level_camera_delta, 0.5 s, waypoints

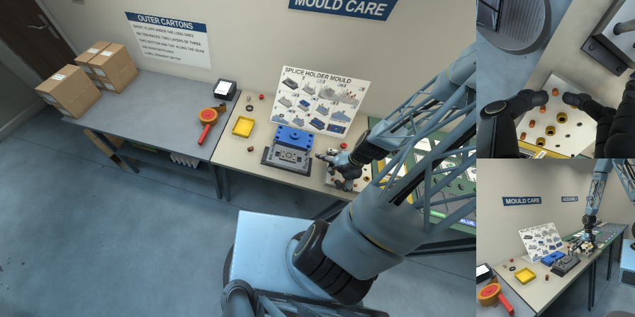R 442 770 360, -1 100 3, -22 -3 98, 22, tips 0 -24 158, 30 124 157, 0 22 160, -30 124 157. Base. Camera 788, 0 86 52, 100 0 0

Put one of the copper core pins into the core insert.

R500516502500501500484t500507500i500500500m500490500r500500500 B500500500
